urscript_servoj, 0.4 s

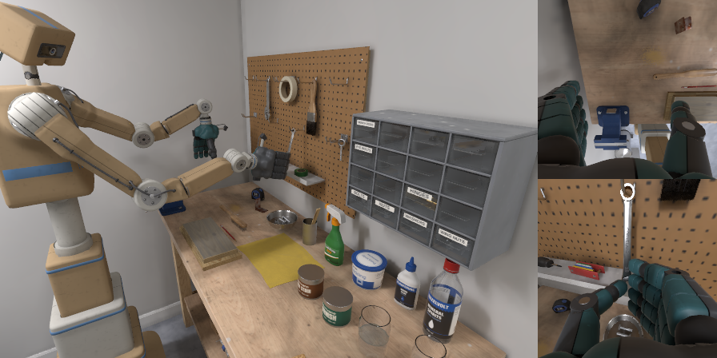R joints 37 11 69 -152 32 -104, 846 -183 316, 93 25 -28, 26 -97 -2, 1, tips 0 -14 180, 43 13 184, 14 13 184, -14 13 184, -43 13 184. L joints 53 15 64 18 -116 100, 654 243 272, 0 0 -100, 0 -100 0, 156, tips 0 97 180, 43 -93 183, 14 -93 183, -14 -93 183, -43 -93 183. Torso joints 736. Camera 183 -1260 715, 45 82 -35, 87 -49 -2
servoj([0.6421, 0.1942, 1.2118, -2.6539, 0.5524, -1.8134]) # right
rq_move(254) # right
set_thumb([0.000, -0.014, 0.180]) # right
set_index([0.043, 0.013, 0.184]) # right
set_middle([0.014, 0.013, 0.184]) # right
set_ring([-0.014, 0.013, 0.184]) # right
set_little([-0.043, 0.013, 0.184]) # right
servoj([0.9318, 0.2686, 1.1236, 0.3117, -2.0216, 1.7386]) # left
rq_move(0) # left
set_thumb([0.000, 0.097, 0.180]) # left
set_index([0.043, -0.093, 0.183]) # left
set_middle([0.014, -0.093, 0.183]) # left
set_ring([-0.014, -0.093, 0.183]) # left
set_little([-0.043, -0.093, 0.183]) # left
set_torso([0.736])

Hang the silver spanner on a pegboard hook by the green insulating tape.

servoj([0.6505, 0.1941, 1.1872, -2.6360, 0.5285, -1.8348]) # right
rq_move(255) # right
set_thumb([0.000, 0.005, 0.171]) # right
set_index([0.043, 0.004, 0.180]) # right
set_middle([0.014, 0.004, 0.180]) # right
set_ring([-0.014, 0.004, 0.180]) # right
set_little([-0.043, 0.004, 0.180]) # right
servoj([0.9320, 0.2689, 1.1227, 0.3121, -2.0217, 1.7384]) # left
